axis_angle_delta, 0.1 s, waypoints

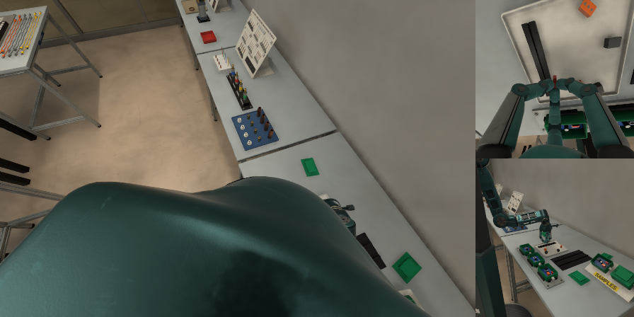R 334 -273 60, 5 3 -100, -100 -4 -5, 4, tips 0 -10 152, 10 6 152, -8 4 152. Base. Camera 86 26 859, 39 19 -90, 43 -90 0

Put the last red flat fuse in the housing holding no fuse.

position: -7.9 -0.6 1.5; rotation: -0.01 -0.05 -1.00 27.1; gripper: 0.0; thumb: 0.1 0.6 -0.3; index: -0.6 -0.6 -0.4; middle: 0.2 -0.2 -0.2
base: 0.0 0.0 0.0
